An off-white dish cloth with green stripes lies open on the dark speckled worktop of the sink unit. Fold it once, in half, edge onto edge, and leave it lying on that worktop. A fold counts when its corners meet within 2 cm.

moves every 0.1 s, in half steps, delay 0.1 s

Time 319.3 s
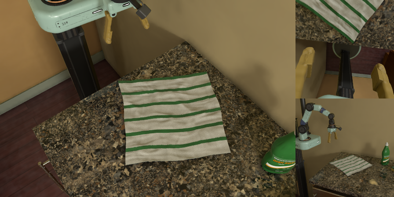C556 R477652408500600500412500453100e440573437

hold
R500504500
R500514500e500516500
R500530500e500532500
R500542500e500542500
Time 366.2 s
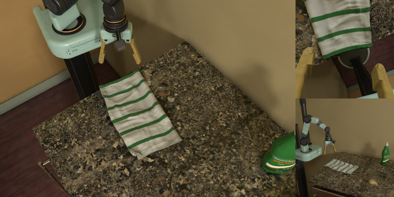C556 R468683410498599486400498503100e433600443

done
